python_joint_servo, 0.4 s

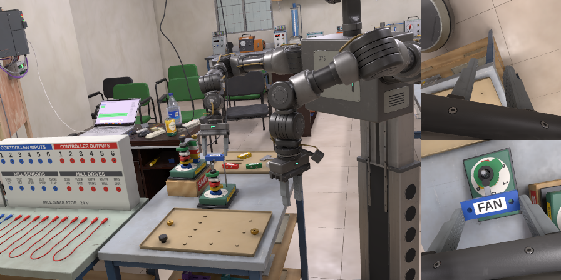R joints 81 71 -91 123 -65 -10 96, 438 -378 190, 22 21 -95, 68 -73 0, 75. L joints 107 28 -122 97 -65 12 76, 550 250 228, 0 0 -100, 99 16 0, 36. Torso joints 832. Base. Camera 1254 1171 746, -44 -85 -27, -87 49 -12
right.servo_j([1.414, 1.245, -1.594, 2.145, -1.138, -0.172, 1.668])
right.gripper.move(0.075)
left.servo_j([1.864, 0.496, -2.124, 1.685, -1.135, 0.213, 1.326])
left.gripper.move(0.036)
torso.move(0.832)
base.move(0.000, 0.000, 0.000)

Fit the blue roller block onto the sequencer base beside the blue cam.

right.servo_j([1.404, 1.278, -1.594, 2.159, -1.130, -0.171, 1.646])
right.gripper.move(0.058)
